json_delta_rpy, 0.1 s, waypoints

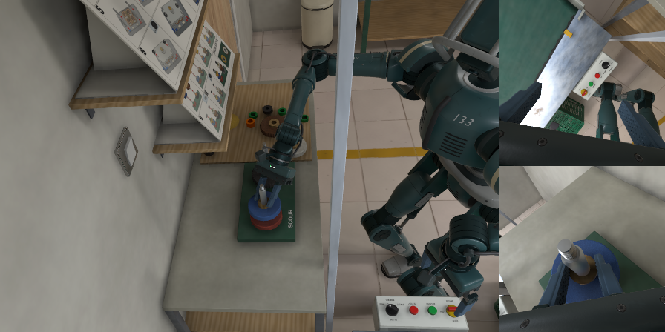R 616 -88 920, 57 41 -71, 58 -82 0, 36. L 349 360 1012, 0 0 -100, 0 -100 0, 110. Base. Camera 781 654 1906, -13 -66 -74, -94 31 -12

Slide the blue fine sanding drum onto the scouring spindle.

{"right": {"position": {"x": 0.0, "y": 0.1, "z": -9.1}, "rotation": {"roll": -0.1, "pitch": -0.1, "yaw": 0.0}, "grip": 0.50}, "left": {"position": {"x": -0.1, "y": 0.1, "z": 0.1}}, "base": {"forward": 0.0, "left": 0.4, "turn_left": 0.0}}
